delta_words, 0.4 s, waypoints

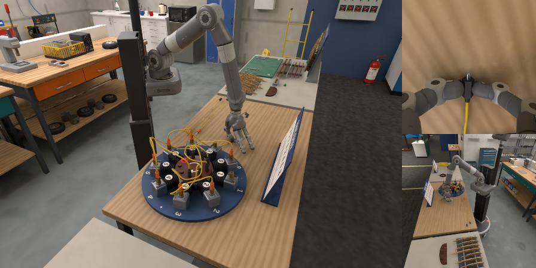R 187 799 1121, 2 100 -3, 56 -4 -82, 10, tips 0 -19 158, 30 116 164, 0 14 160, -30 115 165. Base. Camera 1644, 0 56 83, 100 0 0

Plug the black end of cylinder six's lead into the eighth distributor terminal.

R left 2 up 25 near 1 close 10t500503499i500494504m500496498r500496503
